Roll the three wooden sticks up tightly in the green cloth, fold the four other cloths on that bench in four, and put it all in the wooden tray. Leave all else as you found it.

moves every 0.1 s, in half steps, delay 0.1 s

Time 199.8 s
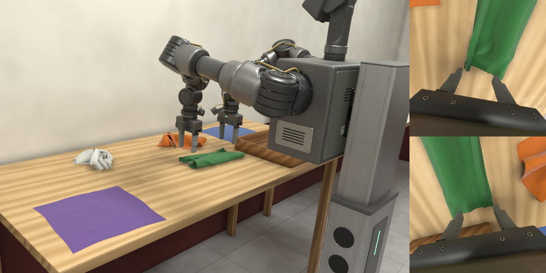C516 R540623652499600501432499573067e592524662 L496622613500600501568501427067e485526559

R530500470 L531502466e491490487
R527504472498500500504 L528504470500500500504e492494490
R522506477 L525504475
R517506480 L519504480
R512504486 L512504486
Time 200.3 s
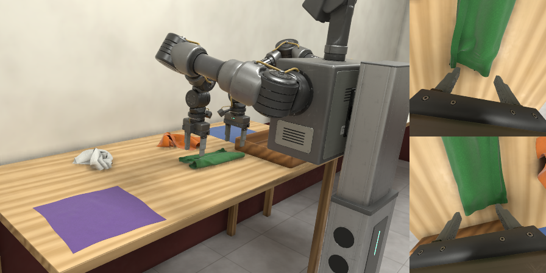C516 R546623645500600500432500573077e596523665 L503623606500600501568501427077e482524556

R508502492 L506504491
L503500497
hold
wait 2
R500504500 L500504500
R500508498 L500510500
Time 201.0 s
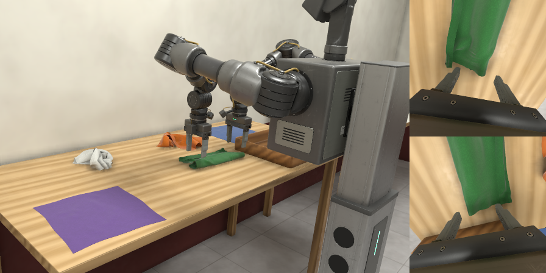C516 R548623644500600500432500573077e597524665 L504623604500600500568500427077e482524555

R499518496 L500518498
R499524496 L502524499
R499528496 L502528500
R500528498 L502530500
R501526496 L502526500
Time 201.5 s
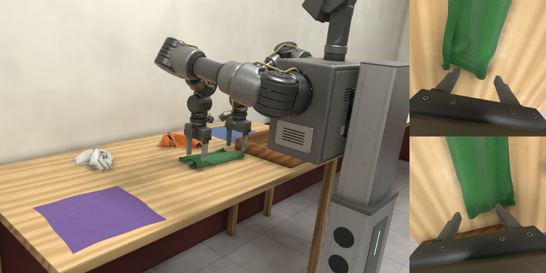C516 R547628643500600500432500573077e595527665 L505628604500600500568500427077e482527556

R501522496 L502520500
R499514498 L502514500
R500508498 L500508500
R500504500 L500504500
R500504500 L500504500
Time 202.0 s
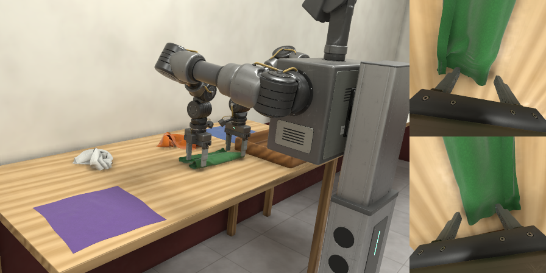C516 R547633642500600500432500573077e594531665 L505633604500600500568500427077e482531557

R500508500 L500508500
R500510500 L500510500
R500514500 L500514498
R500514500 L500514498
R502512499 L500512498
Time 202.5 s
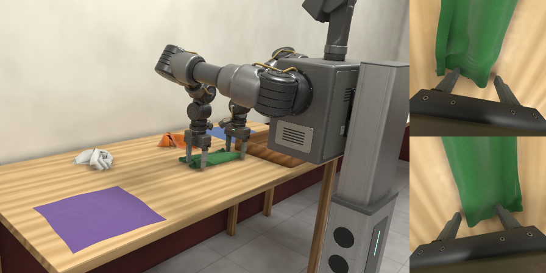C516 R547635642500600500432500573077e594532665 L505635604500600500568500427077e482533557

R500508498 L500508500
R500506500 L500506500
R500504500 L500504500
hold
hold
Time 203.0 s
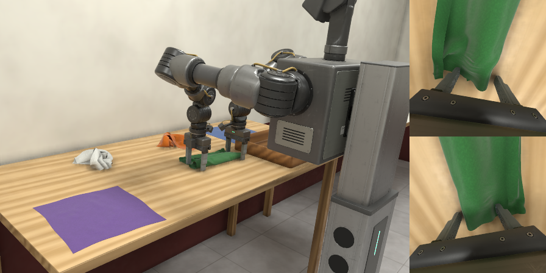C516 R547637642500600500432500573077e594534665 L505637604500600500568500427077e482534557

R500500500500500500492 L502500500500500500492
hold
hold
hold
R500498500502500500491 L500500500500500500492
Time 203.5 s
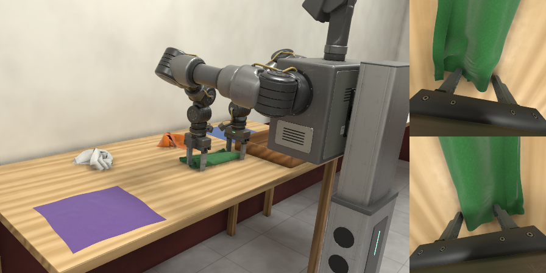C516 R547637642500600500432500573069e594534665 L505637604500600500568500427069e482535557

hold
R500500500500500500500
hold
R500500500500500500490 L500500498500500500491
R500500498500500500490
